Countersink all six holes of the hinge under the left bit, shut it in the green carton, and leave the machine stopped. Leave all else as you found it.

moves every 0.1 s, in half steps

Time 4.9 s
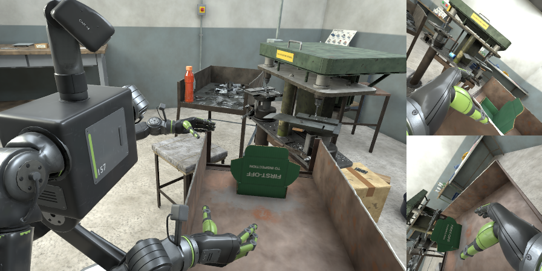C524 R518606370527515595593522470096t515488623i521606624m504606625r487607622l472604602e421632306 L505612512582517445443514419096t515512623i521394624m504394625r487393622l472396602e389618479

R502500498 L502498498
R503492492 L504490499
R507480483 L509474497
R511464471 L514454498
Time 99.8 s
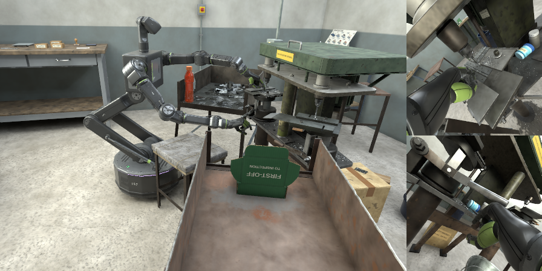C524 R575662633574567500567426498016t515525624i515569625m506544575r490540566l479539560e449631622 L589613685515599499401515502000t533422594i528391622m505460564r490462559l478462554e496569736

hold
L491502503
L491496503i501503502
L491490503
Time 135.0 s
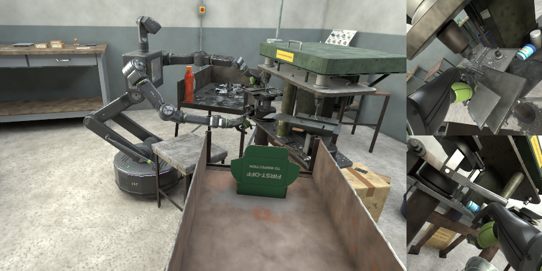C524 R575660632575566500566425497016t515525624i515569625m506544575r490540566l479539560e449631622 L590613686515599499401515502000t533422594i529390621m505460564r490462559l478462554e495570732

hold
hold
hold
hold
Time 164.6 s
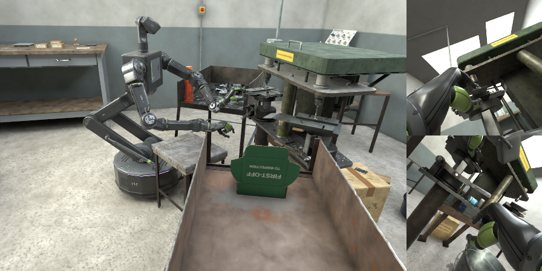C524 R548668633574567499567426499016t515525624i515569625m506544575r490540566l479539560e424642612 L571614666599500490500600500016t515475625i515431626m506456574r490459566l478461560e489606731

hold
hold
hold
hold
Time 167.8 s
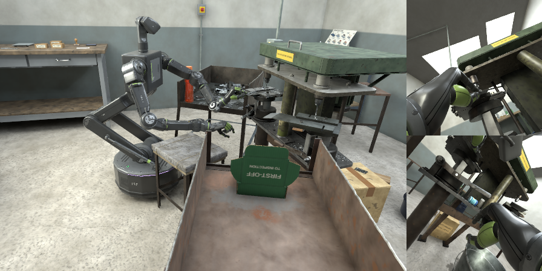C524 R548668633574567499567426499016t515525624i515569625m506544575r490540566l479539560e424642612 L571613666599500490500600500000t515458623i517448625m506456565r490459558l479459552e490605732

L496490499e499506506
L494486497t507462476m500499498r500499499l500499499e501504506
L491486494e499502504
L484488487e496506497
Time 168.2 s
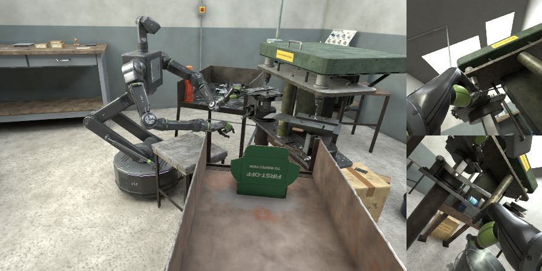C524 R548668633574567499567426499016t515525624i515569625m506544575r490540566l479539560e424642612 L570611665599501490499600500000t514457623i517448625m506455563r490458557l478458551e489606733

L479490478500500498500t507463477r500499499e492512490
L475492471e489516484
L475492471e487518482
L476492474e487516482
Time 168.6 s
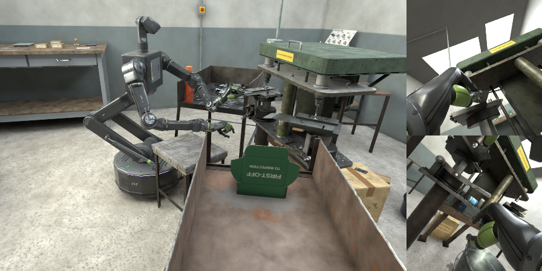C524 R548668633574567499567426499016t515525624i515569625m506544575r490540566l479539560e424642612 L565610659599500490500600500000t513456623i517448625m506455562r490457556l478458551e487609730

L480494476
L484496485
hold
Lt509464478
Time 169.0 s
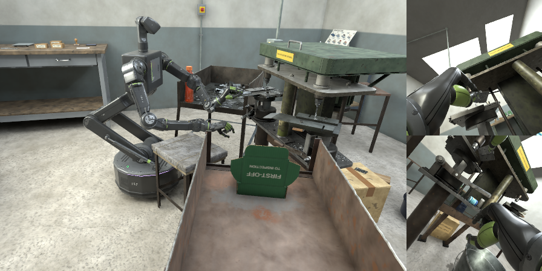C524 R548668633574567499567426499016t515525624i515569625m506544575r490540566l479539560e424642612 L562610656599500490500600500000t513456623i517448625m506455562r490457556l478458551e486610728

hold
hold
hold
hold
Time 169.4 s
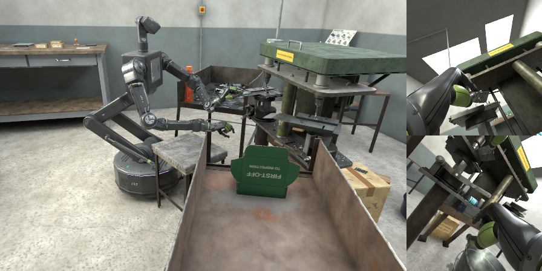C524 R548668633574567499567426499016t515525624i515569625m506544575r490540566l479539560e424642612 L562610656599500490500600500000t514456623i517448625m506455562r490457556l478458551e486610728

hold
hold
hold
hold
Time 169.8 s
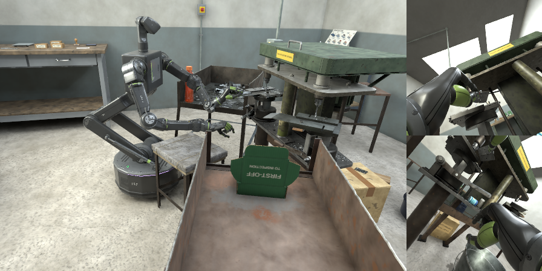C524 R548668633574567499567426499016t515525624i515569625m506544575r490540566l479539560e424642612 L562610656599500490500600500000t514456623i517448625m506455562r490457556l478458551e486610728

hold
hold
hold
hold
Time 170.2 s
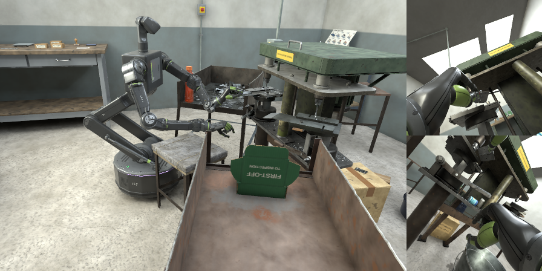C524 R548668633574567499567426499016t515525624i515569625m506544575r490540566l479539560e424642612 L562610656599500490500600500000t514456623i517448625m506455562r490457556l478458551e486610728

hold
Lt510464478i510541471
hold
hold
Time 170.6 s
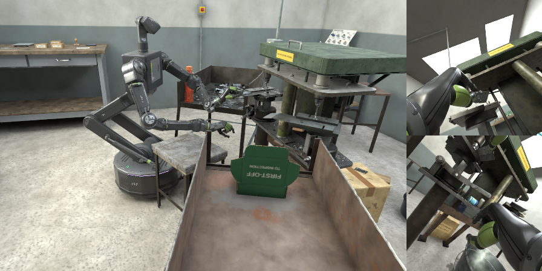C524 R548668633574567499567426499016t515525624i515569625m506544575r490540566l479539560e424642612 L562610656599500490500600500000t514456623i517448625m506455562r490457556l478458551e486610728

hold
hold
hold
hold
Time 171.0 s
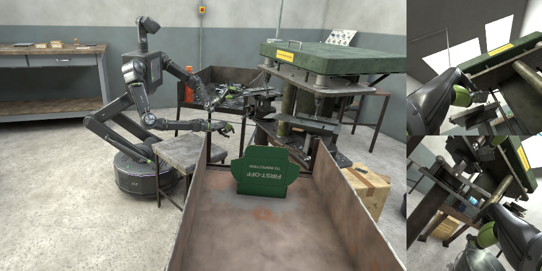C524 R548668633574567499567426499016t515525624i515569625m506544575r490540566l479539560e424642612 L562610656599500490500600500000t514456623i517448625m506455562r490457556l478458551e486610728

hold
hold
hold
hold
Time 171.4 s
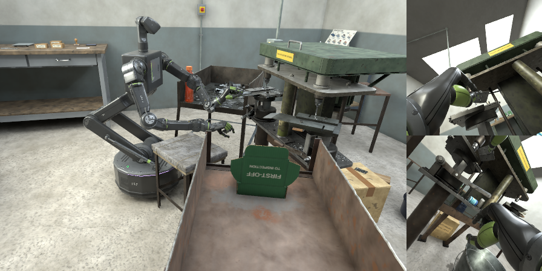C524 R548668633574567499567426499016t515525624i515569625m506544575r490540566l479539560e424642612 L562610656599500490500600500000t514456623i517448625m506455562r490457556l478458551e486610728

hold
hold
hold
hold
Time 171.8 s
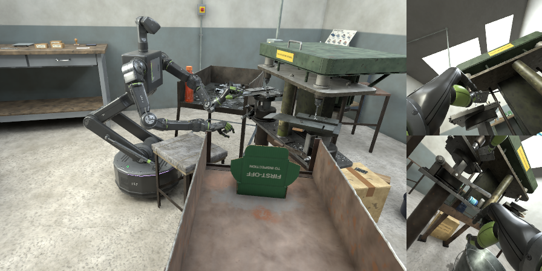C524 R548668633574567499567426499016t515525624i515569625m506544575r490540566l479539560e424642612 L562610656599500490500600500000t514456623i517448625m506455562r490457556l478458551e486610728

hold
hold
hold
hold
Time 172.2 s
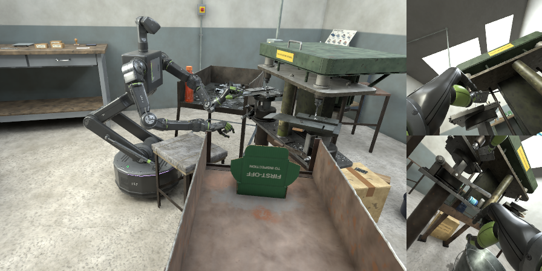C524 R548668633574567499567426499016t515525624i515569625m506544575r490540566l479539560e424642612 L562610656599500490500600500000t514456623i517448625m506455562r490457556l478458551e486610728

R486484502 L499478496500502502500
R469470501 L498456489499504504500
R451454502 L497432481499506504500t511464478
R441444502 L496418477499508506500
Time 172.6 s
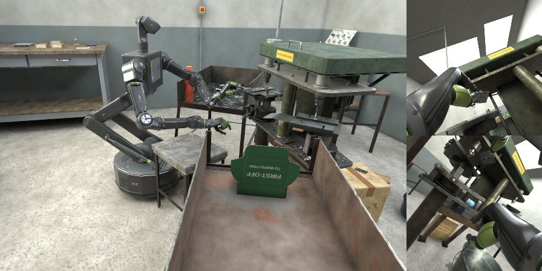C524 R540661633574567498567426499016t515525624i515569625m506544575r490540566l479539560e419640605 L562600652599503486497600500000t514457623i517448625m506455562r490457556l478458551e488607730

R433434503e458466436 L496404475499510508500
R428430504e458462438 L497398473500510510500e521446506
R439432502509496497500e460466448 L497394471500510510500e518442499
R452438498517492495500 L497394471498510510500e513444496
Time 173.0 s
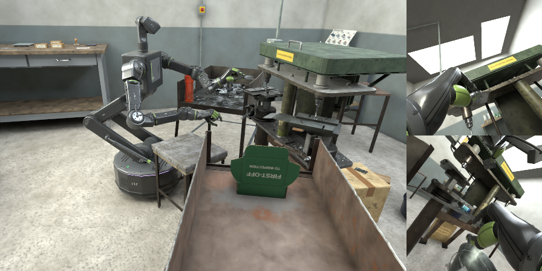C524 R527647633575566503566425497016t515525624i515569625m506544575r490540566l479539560e410632593 L562578645597511479489599500000t514457623i517448625m506455562r490457556l478458551e492596731

R467442494525490494500 L494396475498512510500e513436496
R475448494532488493500 L490396478500512510500e512426500
R477450494534486494500 L482398489500514512500e511444508
R479452492534486494500 L476410500497516516500e511456520
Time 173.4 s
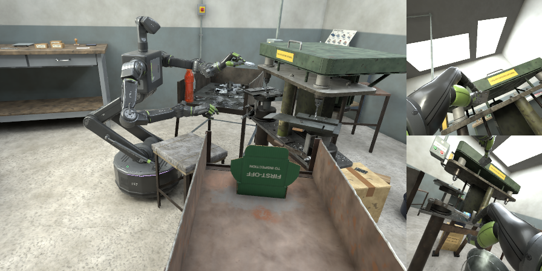C524 R521636633576560524564424485016t515525624i515569625m506544575r490540566l479539560e403628588 L559557640593520469480598501000t514457623i517448625m506455562r490457556l478458551e495583731

R481448493534488492500 L476426508497520520500e511460532
R481450495534488492500 L476442510498524522500
R481448493534488492500 L477446516498526524500
R481452495534486494500 L475452518499528526500
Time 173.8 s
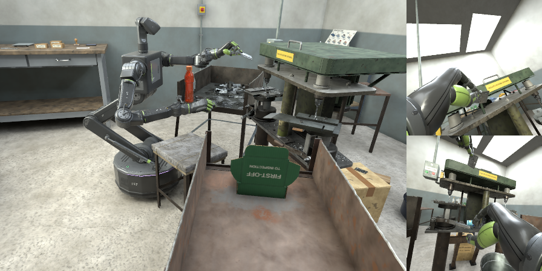C524 R517626631576546545562426472016t515525624i515569625m506544575r490540566l479539560e396628587 L554546642581534453464593505000t514457623i517448625m506455562r490457556l478458551e497575739

R481452495534486494500 L472452520499528526500
R481452495534488494500 L470452523498528526500
R481452495534488492500 L467456525498528526500
R481452495534488492500 L467456525498526526500
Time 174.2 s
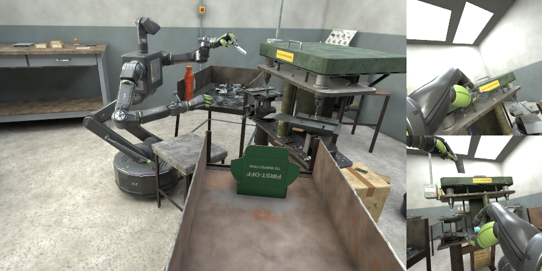C524 R512615631573528562561432460016t515525624i515569625m506544575r490540566l479539560e392631590 L546537646561548437448585513000t514457623i517448625m506455562r490457556l478458551e498568749

R481454493534488494500 L467456525499526526500
R481452495534486494500 L469456525499528526500
R483452495534486492500 L469456525497528528500
R482454497534488492500e495516528 L469458525497526528500
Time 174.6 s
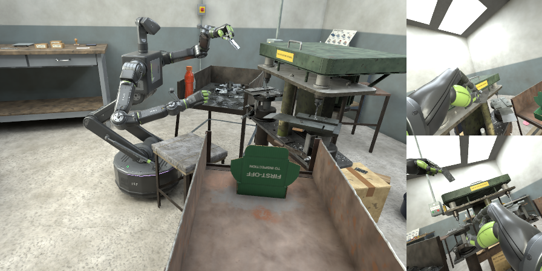C524 R508604630567507574562440450016t515525624i515569625m506544575r490540566l479539560e390634593 L539528650537557426436573524000t514457623i517448625m506455562r490457556l478458551e497559757

R482454497534488494500e496514526 L467458525499526526500
R482452497532488493500 L468456523498528526500
R484454499534488492500 L470460523498526526500
R486452502534486492500 L470456523498526526500
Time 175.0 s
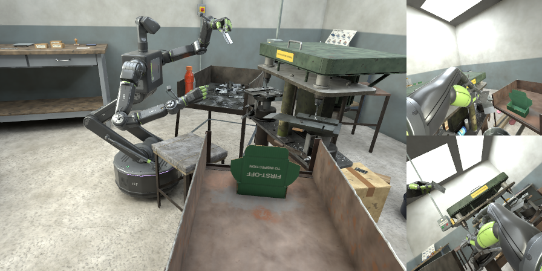C524 R504594629559484579564451442016t515525624i515569625m506544575r490540566l479539560e389637598 L531520654510560421430561537000t514457623i517448625m506455562r490457556l478458551e495553761

R487452502534486494500 L470458523499528526500
R489450502532488493500 L468460521498528526500
R493446505530490493500 L466460520497528528500t512465478
R494440509525490494500 L468460521498526526500
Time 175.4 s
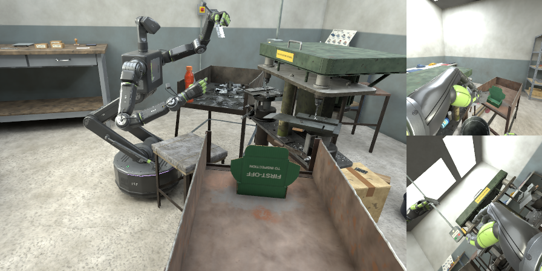C524 R502582629551463578568461438016t515525624i515569625m506544575r490540566l479539560e393640601 L523511658481559421429547552000t515457623i517448625m506455562r490457556l478458551e495551759

R496422513517494497500 L472462520498524524500
R499406516 L475468516499522520500
R504398521 L480476513499516516500
R510398524 L484482507500512512500
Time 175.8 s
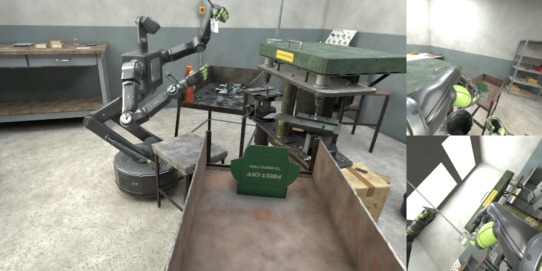C524 R503562633549459577569464437016t515525624i515569625m506544575r490540566l479539560e402636595 L517505661462554425431538562000t515457623i517448625m506455562r490457556l478458551e494548755

R512400524 L493490507
R514400527e574438460
R514400527e576432462
R514400525e574430470
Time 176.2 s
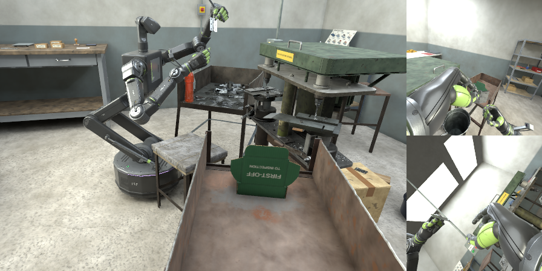C524 R506540638549459577569464437016t515525624i515569625m506544575r490540566l479539560e418623587 L517505662460554426431537563000t515457623i517448625m506455562r490457556l478458551e493547754

R512410522e566434481
R509422520e557440490
R507440517e542454493
R504458513e529466497
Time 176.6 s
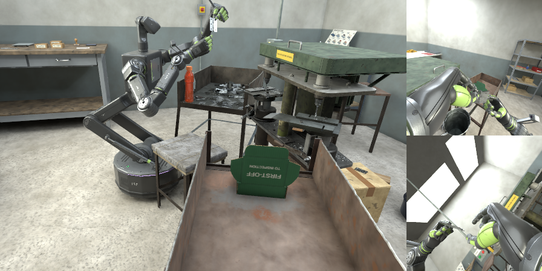C524 R508527642549459577569464437016t515525624i515569625m506544575r490540566l479539560e431610584 L517505662460554426431537563000t515457623i517448625m506455562r490457556l478458551e493547754

R501478506e514484498
Re504496499
hold
hold
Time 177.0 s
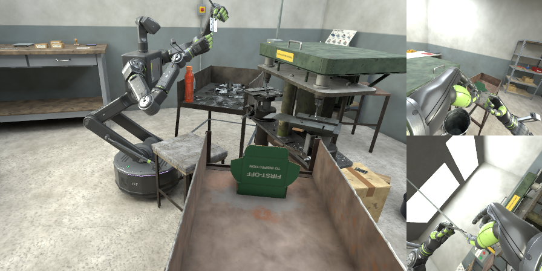C524 R509524642549459577569464437016t515525624i515569625m506544575r490540566l479539560e432608584 L517505662460554426431537563000t515457623i517448625m506455562r490457556l478458551e493547754

hold
hold
hold
R497498504 Lt512465479i511542470
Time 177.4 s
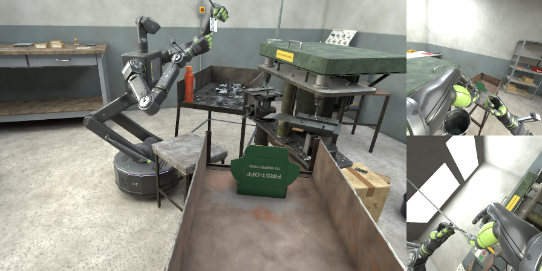C524 R509524642549459577569464437016t515525624i515569625m506544575r490540566l479539560e432608584 L517505662460554426431537563000t515457623i517448625m506455562r490457556l478458551e493547754

hold
hold
hold
hold
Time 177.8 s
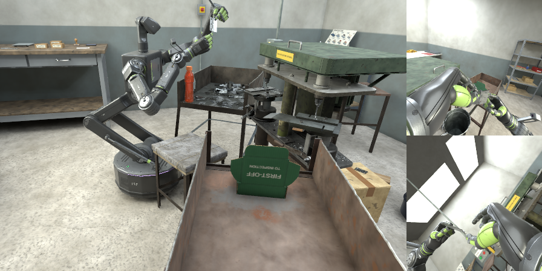C524 R508524642549459577569464437016t515525624i515569625m506544575r490540566l479539560e432608584 L517505662460554426431537563000t516457623i517448625m506455562r490457556l478458551e493547754

hold
hold
hold
hold
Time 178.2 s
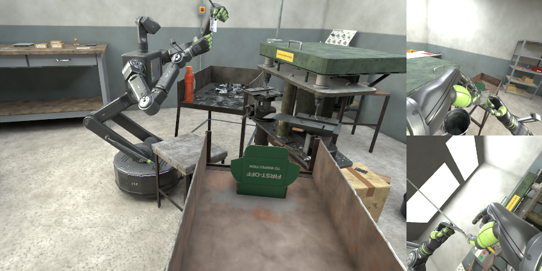C524 R508524642549459577569464437016t515525624i515569625m506544575r490540566l479539560e432608584 L517505662460554426431537563000t516457623i516448625m506455562r490457556l478458551e493547754

hold
hold
Lt510465479
hold
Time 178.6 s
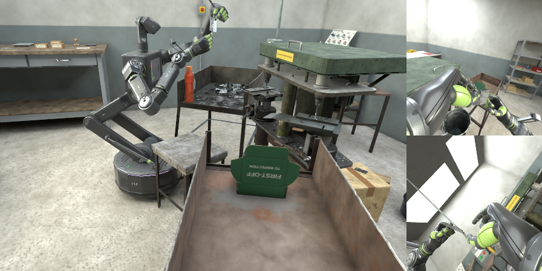C524 R508524642549459577569464437016t515525624i515569625m506544575r490540566l479539560e432608584 L517505662460554426431537563000t516457623i517448625m506455562r490457556l478458551e493547754

hold
hold
hold
hold
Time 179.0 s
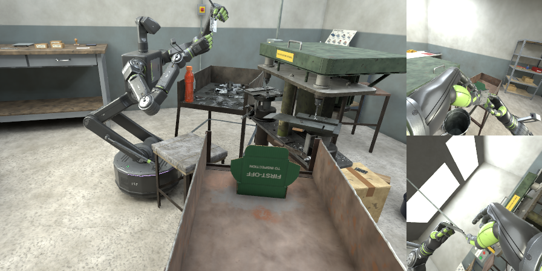C524 R508524642549459577569464437016t515525624i515569625m506544575r490540566l479539560e432608584 L517505662460554426431537563000t516457623i517448625m506455562r490457556l478458551e493547754

hold
hold
hold
hold
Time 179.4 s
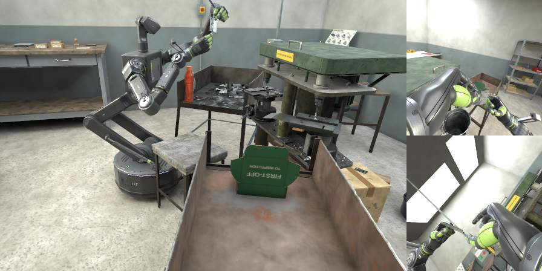C524 R508524642549459577569464437016t515525624i515569625m506544575r490540566l479539560e432608584 L517505662460554426431537563000t516457623i517448625m506455562r490457556l478458551e493547754

hold
hold
Lt509465480i511543469
hold
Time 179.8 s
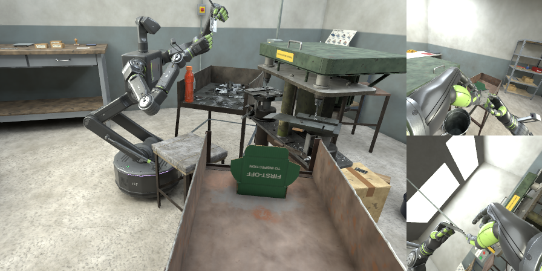C524 R508524642549459577569464437016t515525624i515569625m506544575r490540566l479539560e432608584 L517505662460554426431537563000t516457623i517448625m506455562r490457556l478458551e493547754

hold
hold
hold
hold
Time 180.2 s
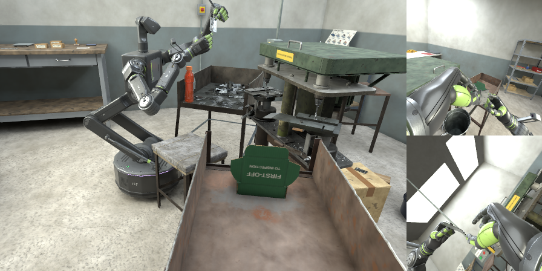C524 R508524642549459577569464437016t515525624i515569625m506544575r490540566l479539560e432608584 L517505662460554426431537563000t516457623i517448625m506455562r490457556l478458551e493547754

hold
hold
hold
hold
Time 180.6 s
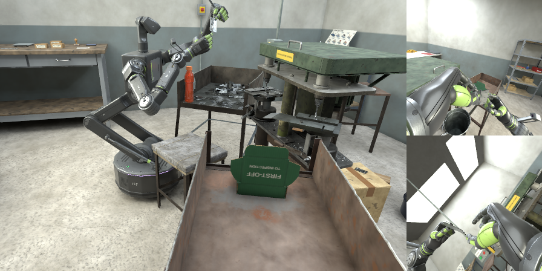C524 R508524642549459577569464437016t515525624i515569625m506544575r490540566l479539560e432608584 L517505662460554426431537563000t516457623i517448625m506455562r490457556l478458551e493547754

hold
hold
hold
hold
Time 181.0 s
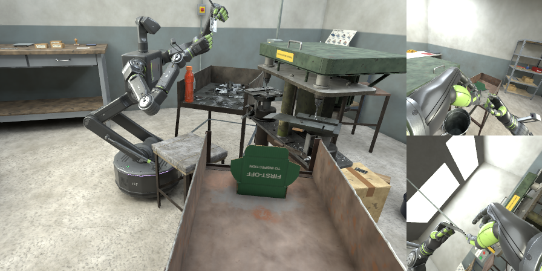C524 R508524642549459577569464437016t515525624i515569625m506544575r490540566l479539560e432608584 L517505662460554426431537563000t516457623i517448625m506455562r490457556l478458551e493547754

hold
hold
hold
hold
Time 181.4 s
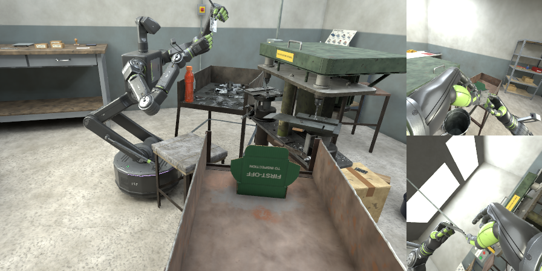C524 R508524642549459577569464437016t515525624i515569625m506544575r490540566l479539560e432608584 L517505662460554426431537563000t516457623i517448625m506455562r490457556l478458551e493547754

hold
hold
hold
hold
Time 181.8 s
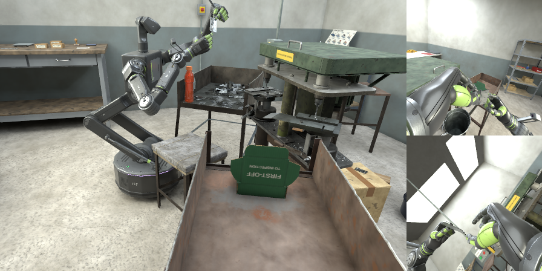C524 R508524642549459577569464437016t515525624i515569625m506544575r490540566l479539560e432608584 L517505662460554426431537563000t516457623i517448625m506455562r490457556l478458551e493547754

hold
hold
hold
hold
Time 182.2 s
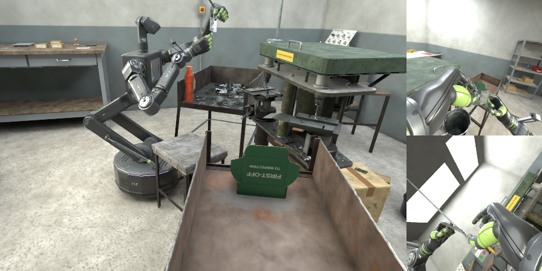C524 R508524642549459577569464437016t515525624i515569625m506544575r490540566l479539560e432608584 L517505662460554426431537563000t516457623i517448625m506455562r490457556l478458551e493547754

hold
hold
Lt508466480i511543468
hold
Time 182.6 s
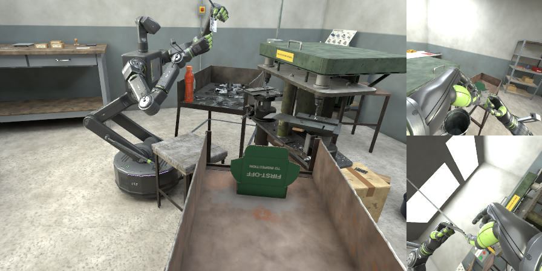C524 R508524642549459577569464437016t515525624i515569625m506544575r490540566l479539560e432608584 L517505662460554426431537563000t515457623i517448625m506455562r490457556l478458551e493547754

hold
hold
hold
hold
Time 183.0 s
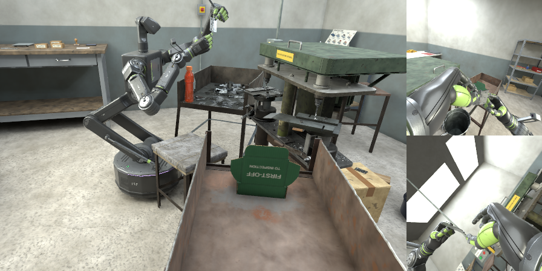C524 R508524642549459577569464437016t515525624i515569625m506544575r490540566l479539560e432608584 L517505662460554426431537563000t515457623i517448625m506455562r490457556l478458551e493547754

hold
hold
hold
hold
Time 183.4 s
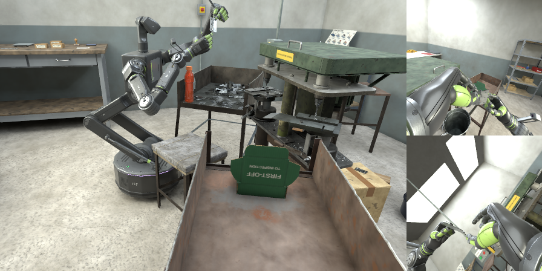C524 R508524642549459577569464437016t515525624i515569625m506544575r490540566l479539560e432608584 L517505662460554426431537563000t515457623i517448625m506455562r490457556l478458551e493547754

hold
hold
hold
hold
